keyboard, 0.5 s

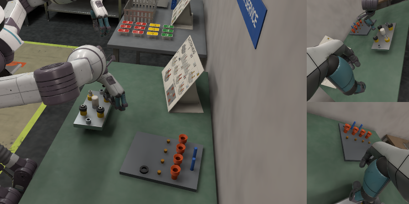R -126 857 1116, 1 100 0, 68 -1 -74, 29, tips 24 24 133, 25 92 135, 9 54 93. L -257 678 1571, 0 100 0, -62 0 78, 50, tips 21 -23 153, 30 -93 155, 6 -94 154. Base. Camera 981, 4 59 81, 100 -6 0

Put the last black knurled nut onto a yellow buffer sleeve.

R> d46 f18 s88 q20 L> x1
